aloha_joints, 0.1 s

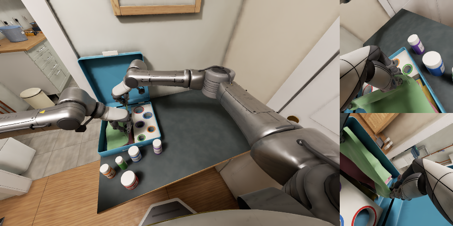R joints 82 26 -71 88 83 -50 -27, 676 141 127, 30 4 -95, -14 99 -1, 0, tips 17 43 136, 26 54 135, 5 52 135, -11 51 132. L joints 65 70 -69 137 82 -47 -2, 489 126 111, 4 0 -100, -14 99 -1, 0, tips 18 -46 133, 26 -58 137, 5 -54 135, -11 -51 131. Torso joints 711. Base. Head -12 46. Camera 136 -15 561, 68 -14 -72, -20 -98 0
[1.131, 1.228, -1.199, 2.383, 1.439, -0.815, -0.043, 0.00, 0.018, -0.046, 0.133, 0.026, -0.058, 0.137, 0.005, -0.054, 0.135, -0.011, -0.051, 0.131, 1.424, 0.447, -1.244, 1.531, 1.456, -0.873, -0.471, 0.00, 0.017, 0.043, 0.136, 0.026, 0.054, 0.135, 0.005, 0.052, 0.135, -0.011, 0.051, 0.132, 0.711, 0.000, 0.000, 0.000, -0.202, 0.799]

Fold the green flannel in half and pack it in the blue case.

[1.105, 1.204, -1.207, 2.374, 1.391, -0.792, -0.030, 0.00, 0.021, -0.074, 0.119, 0.020, -0.035, 0.126, 0.005, -0.043, 0.130, -0.011, -0.051, 0.132, 1.416, 0.458, -1.256, 1.534, 1.451, -0.885, -0.482, 0.00, 0.022, 0.079, 0.120, 0.021, 0.037, 0.128, 0.005, 0.044, 0.131, -0.011, 0.051, 0.132, 0.711, 0.000, 0.000, 0.000, -0.203, 0.799]
